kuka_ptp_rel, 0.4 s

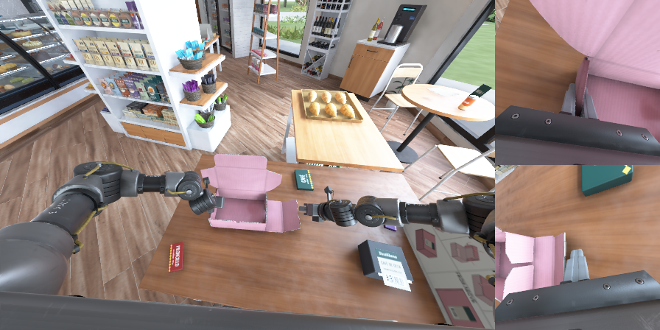R joints 66 49 -115 104 -8 -24 -64, 513 -227 37, 47 41 -78, 18 -91 -37, 0. L joints 65 30 -102 102 -50 -54 -35, 527 177 39, 51 -1 -86, -3 -100 0, 9. Torso joints 838. Base. Camera 127 3 734, 68 4 -73, 6 -100 0

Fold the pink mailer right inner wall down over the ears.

R: PTP_REL {A1 0.89, A2 -3.10, A3 1.54, A4 2.35, A5 -3.10, A6 -4.44, A7 3.26}
R: GRIP(14.0)
L: PTP_REL {A1 0.01, A2 -0.05, A3 0.01, A4 -0.11, A5 -0.02, A6 0.08, A7 -0.02}
L: GRIP(6.6)
